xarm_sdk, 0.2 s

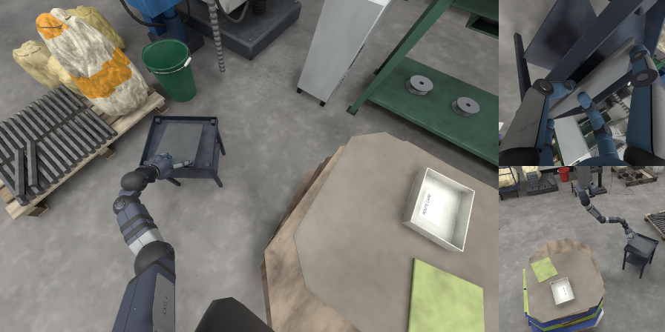R 287 503 464, 53 34 -78, 65 42 63, 8, tips 0 -23 147, 93 1 144, 0 1 142, -91 2 144. Base. Camera 246 32 1175, 30 21 -93, 57 -82 0
arm.set_servo_cartesian([287.2, 502.6, 464.1, 141.1, -0.1, 122.9])
arm.set_gripper_position(44)
arm.move_thumb(0.0, -22.9, 146.9)
arm.move_index(93.4, 1.0, 143.9)
arm.move_middle(0.1, 0.8, 141.9)
arm.move_ring(-91.5, 2.1, 144.0)
base.move(0.0, 0.0, 0.0)

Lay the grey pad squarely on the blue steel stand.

arm.set_servo_cartesian([289.1, 502.7, 462.9, 142.7, -0.2, 123.0])
arm.set_gripper_position(0)
arm.move_thumb(0.0, 3.0, 130.9)
arm.move_index(92.0, -0.2, 144.6)
arm.move_middle(0.1, -7.8, 138.4)
arm.move_ring(-89.7, 0.2, 144.8)
base.move(0.0, -0.1, 0.0)
